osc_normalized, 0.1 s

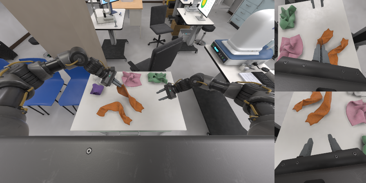R 482 -178 909, -3 72 -70, 96 21 17, 50. L 504 123 1029, -5 -59 -80, -93 32 -18, 3. Base. Camera 119 0 1553, 53 0 -85, 0 -100 0

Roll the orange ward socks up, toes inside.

[0.000, 0.000, 0.000, 0.000, 0.000, 0.000, 0.08, 0.001, 0.002, -0.001, 0.000, -0.065, -0.091, 0.96, 0.000, 0.000, 0.000]
